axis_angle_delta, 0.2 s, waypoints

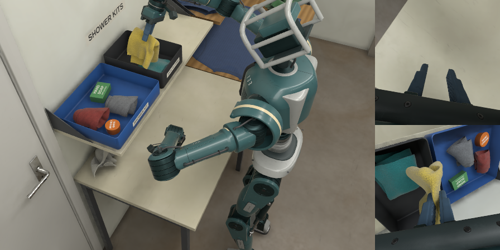R 569 -13 1324, 21 42 -88, -1 90 43, 9. L 372 240 899, 15 9 -99, 47 -88 -1, 36. Base. Camera -107 1062 2255, 28 -59 -76, -91 -41 -1

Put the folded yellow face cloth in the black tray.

right position: 0.3 -0.2 -1.5; rotation: 0.81 0.54 0.22 5.9; gripper: 0.7
left position: 0.0 0.0 0.0; rotation: -0.48 0.82 0.32 0.3
base: 0.0 0.0 0.0
